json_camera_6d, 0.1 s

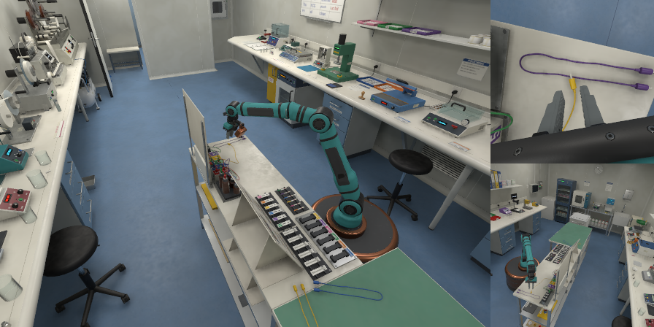R -110 -191 1806, -17 71 69, 64 -45 62, 24. Camera 981, -1 -81 -59
{"arm": {"position": [-0.110, -0.191, 1.806], "rotation": [-0.749, -0.545, 0.376, 0.641, -0.453, 0.620], "gripper": 0.024}}

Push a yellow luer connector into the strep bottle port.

{"arm": {"position": [-0.111, -0.176, 1.815], "rotation": [-0.749, -0.545, 0.377, 0.642, -0.452, 0.619], "gripper": 0.024}}
